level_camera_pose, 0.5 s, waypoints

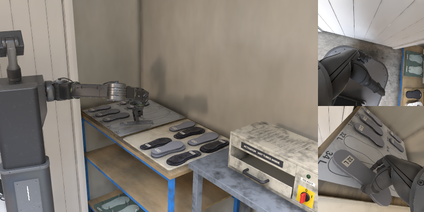R -132 905 2098, 5 99 -16, -30 17 94, 33, tips 13 8 105, 13 68 106, 6 38 53, -8 36 47, -18 35 43. L -741 1334 1879, 84 48 25, 54 -75 -38, 81, tips 13 10 103, 18 -89 104, 3 -90 105, -10 -90 102, -24 -88 86. Base. Camera 1804, 0 36 93, 100 0 0
R467726774505599484470517594033t500500500i500500500m500500500r500500500l500500500 L315833720584548525554425462081t500500500i500500500m500500500r500500500l500500500 B500500500

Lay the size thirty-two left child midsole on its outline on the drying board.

R464727777500600500441500581018t501513499i501487499
